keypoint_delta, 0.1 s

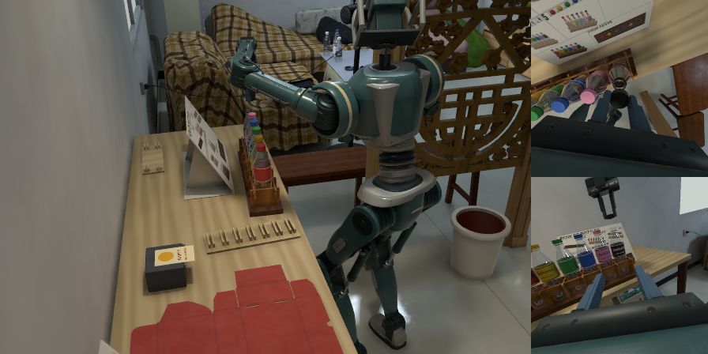R 192 808 1854, -97 0 25, 25 -1 97, 54. L -88 681 1914, 0 100 0, 41 0 91, 30. Base. Camera 971, -2 48 88, 100 4 0

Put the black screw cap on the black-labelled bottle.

R500500501500501500500501500 L500501501487499472512499527 B502499499
